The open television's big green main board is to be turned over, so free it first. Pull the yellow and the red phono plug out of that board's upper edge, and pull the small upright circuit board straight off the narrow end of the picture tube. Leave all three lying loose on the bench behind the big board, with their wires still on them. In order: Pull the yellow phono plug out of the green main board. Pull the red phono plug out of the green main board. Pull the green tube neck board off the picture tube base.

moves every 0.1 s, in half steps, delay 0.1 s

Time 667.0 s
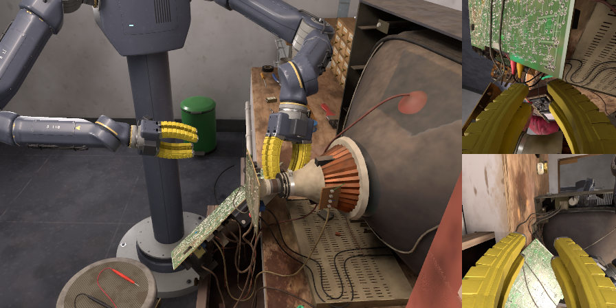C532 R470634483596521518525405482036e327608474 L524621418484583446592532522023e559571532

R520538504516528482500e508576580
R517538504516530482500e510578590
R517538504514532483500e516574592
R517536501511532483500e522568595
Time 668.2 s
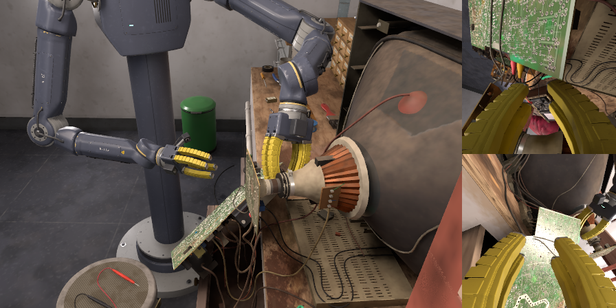C532 R481655483588492454472412461036e344644525 L524621418484583446592532522023e559571532

R520532496502536494500
R520532496501538496500
R519530493497538497500
R521530494497538500500
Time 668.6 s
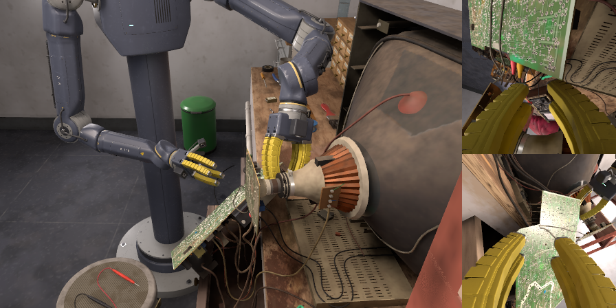C532 R485662482573489433459414469036e358649541 L524621418484583446592532522023e559571532

R519528493496536502500
R517522496495530503500
R511518496495524503500
R507510498497514503500
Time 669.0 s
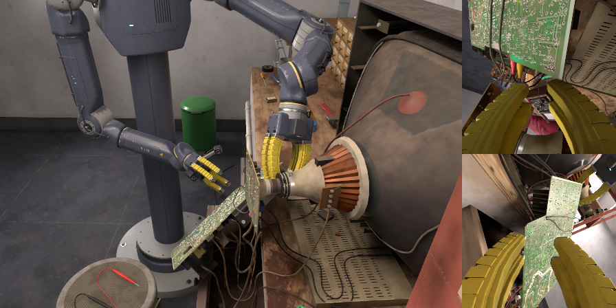C532 R488667481556486418454413483036e374650551 L524621418484583446592532522023e559571532

hold
L498500499
hold
R501500498
R507502485
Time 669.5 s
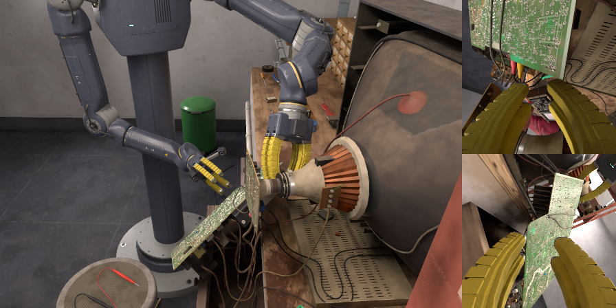C532 R489668481553486416454412486036e379650554 L524621417484583446592532522023e559571532

R517504470
R522504461
R523504464
R520504470
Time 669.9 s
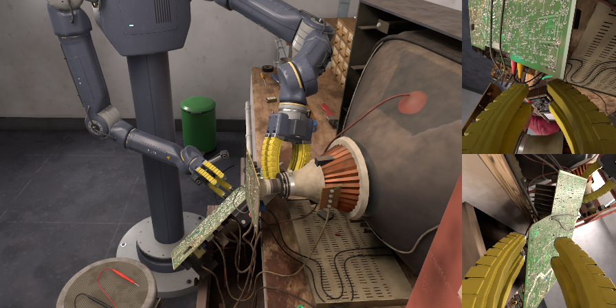C532 R491669477553486416454412486036e382650550 L524621417484583446592532522023e559571532

R518500473
R515500476
R512500479
R509502487
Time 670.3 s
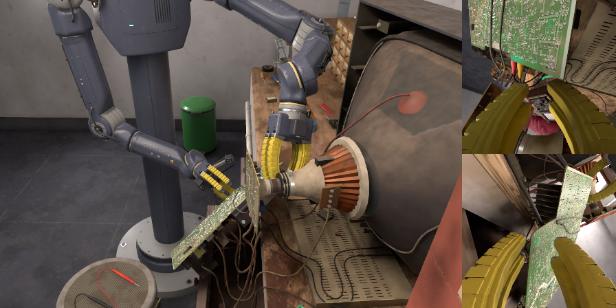C532 R495669470553486416454412486036e387649545 L524621417484583446592532522023e559571532

hold
hold
R500500500500500500464
hold
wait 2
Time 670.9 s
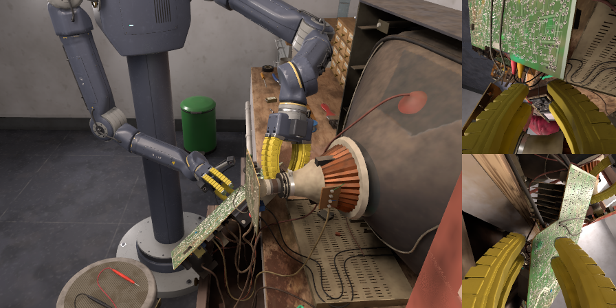C532 R497669468553486416454412486036e388649544 L524621417484583446592532522023e559571532

hold
hold
hold
hold
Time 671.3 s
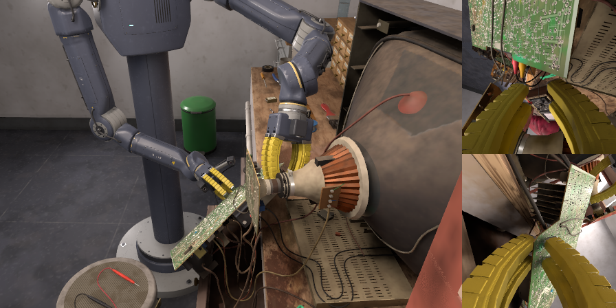C532 R496669468553486416454412486007e388649544 L524621417484583446592532522023e559571532

R500500503502498501500
R499500502
R496496502502496504500
R493494502502496507500
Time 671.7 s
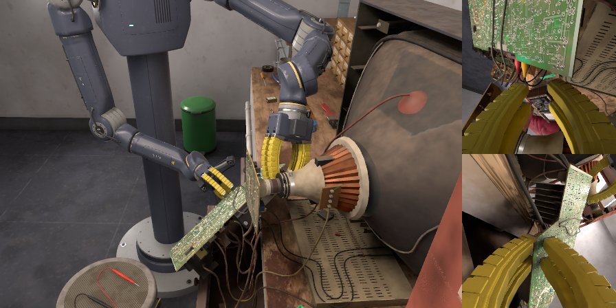C532 R496669468553486416454412487005e388649544 L524621417484583446592532522023e559571532

R492492501504496508500
R490492502504496508500
R492492504
R496496505502498504500
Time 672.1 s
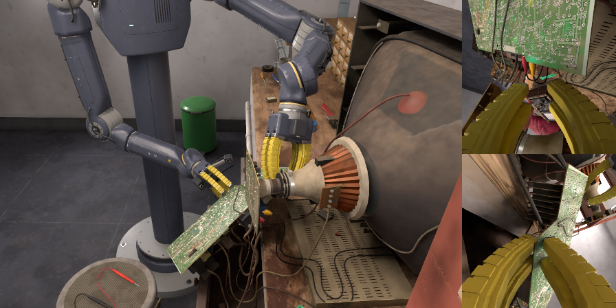C532 R494667468555489417459410485004e384650545 L524621417484583446592532522023e559571532

R500498503
hold
hold
L496520489497498503500
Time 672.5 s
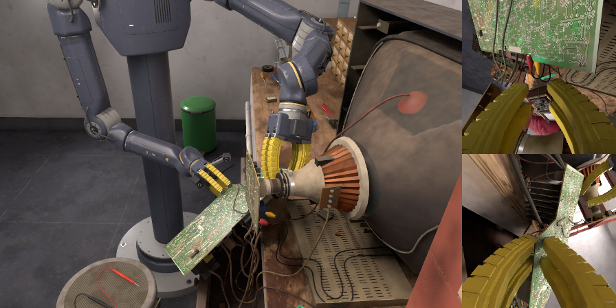C532 R494666468556490418460410485004e383650545 L524621417484583446592532522023e559571532

L494540479495494506500
L492548475
L494538479496496502500
L491534482
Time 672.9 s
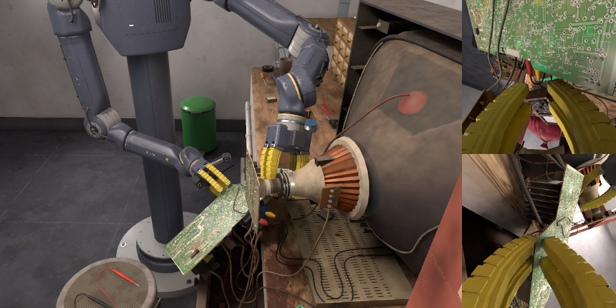C532 R494666468556490418460410485003e383650545 L523628414483581444591535524023e555576530

L495532485
L495528485500500500500
L493528486
L493524489
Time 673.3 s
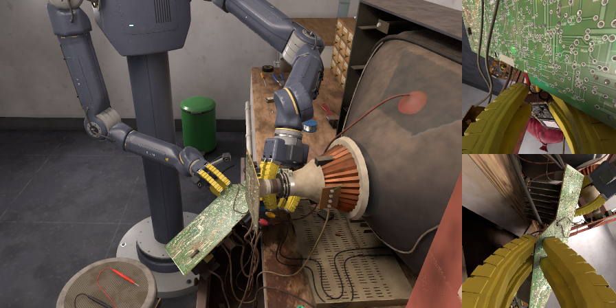C532 R494666468556490418460410485003e383650545 L522634411483581443590535524023e551579528

L495518490
L497510495
hold
hold
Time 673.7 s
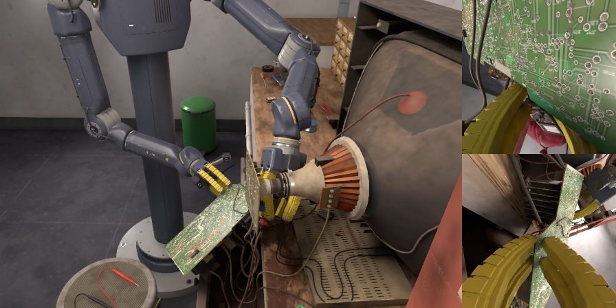C532 R494666468556490418460410485003e383650545 L521638409483581443590536524023e548581526

hold
L500500500500500500477
hold
hold
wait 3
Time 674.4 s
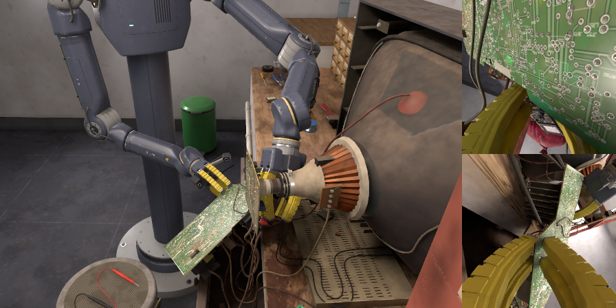C532 R494666468556490418460410485003e383650545 L520639409483581443590536524018e548581526

hold
hold
hold
hold
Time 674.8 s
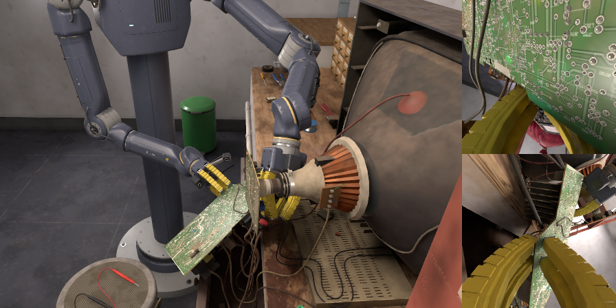C532 R494666468556490417460410485003e383650545 L521638409483581443590536524006e548581526

L499500492
L500496487
L500492484
L503494487
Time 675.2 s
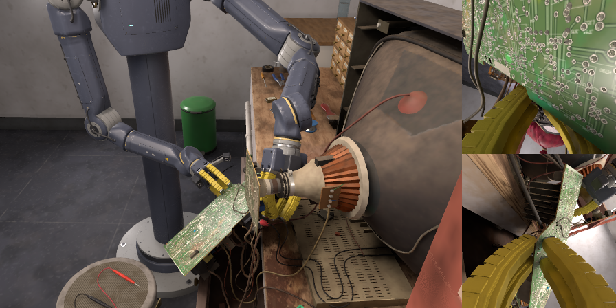C532 R494666468555490417460410485003e383650546 L521638408483581443590536524005e547581525

L505494488
L503494490
hold
hold
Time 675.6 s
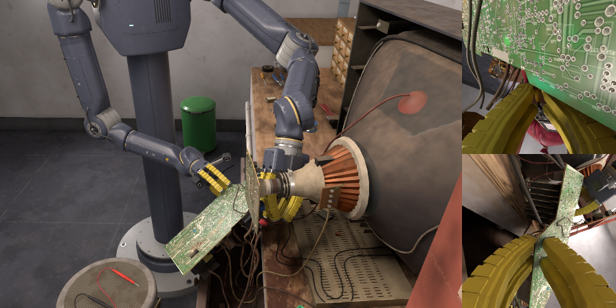C532 R494666468556490417460410485004e383650546 L521637405483581443590536524005e546579523

hold
R500500506504498501500 L505500504500496500500
R498496509505496504500 L509502505500492500500
R495494509506496505500 L513502509498488499500
R494492508503496505500 L515502507500486497500
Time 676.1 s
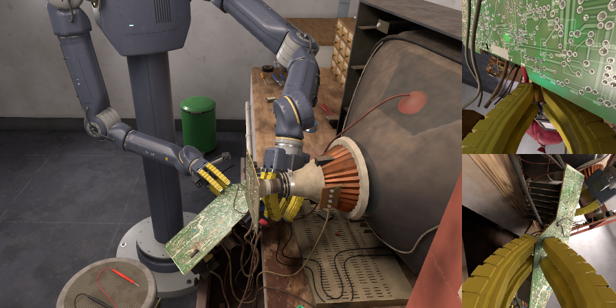C532 R493666468556491418462409483004e382650547 L522637405485581443590536526005e546580524

R492490506503496505500 L516504509500484497500e505508510
R493490505503496505500 L516506509500482497500
R493490505503496505500 L518510510501482496500
R494488508503496505500 L519510506501482496500
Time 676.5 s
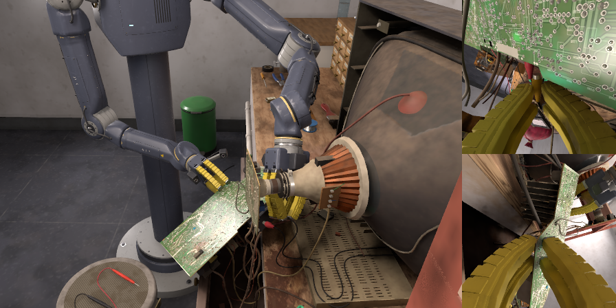C532 R492664469559495419466408481003e379650549 L526638407493581441587534536005e548581526

R492486506502496507500 L516514503503484497500
R493486505502496507500 L513520503503488500500
R493488505505496507500 L512524502504490501500
R493488505503496505500 L508526499505492504500
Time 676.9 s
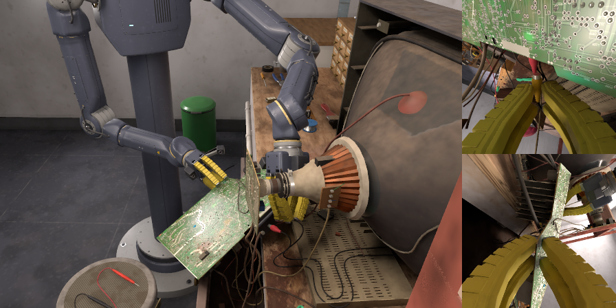C532 R491661470561498421471406480002e376650552 L529640408500581442583532546005e548582526

R496486502503496505500 L504528495506496505500
R496488499503496505500 L504530493505498507500
R495486496502496504500 L502528491506498508500
R495490496503496503500e485500484 L502526491505500510500
